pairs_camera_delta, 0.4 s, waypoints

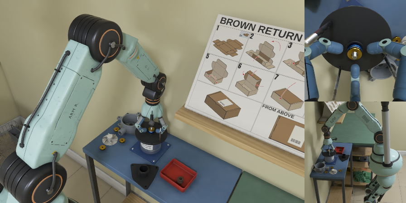R -4 121 1048, -4 81 59, -85 -34 40, 46, tips 0 -32 132, 27 15 132, -26 15 132. Base. Camera 834, 4 -80 -59

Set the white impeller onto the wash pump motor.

position x=-7 y=-49 z=-34 grip=-1 thumb thumb_x=+0 thumb_y=+0 thumb_z=+0 index index_x=+0 index_y=+0 index_z=+0 middle middle_x=+0 middle_y=+0 middle_z=+0
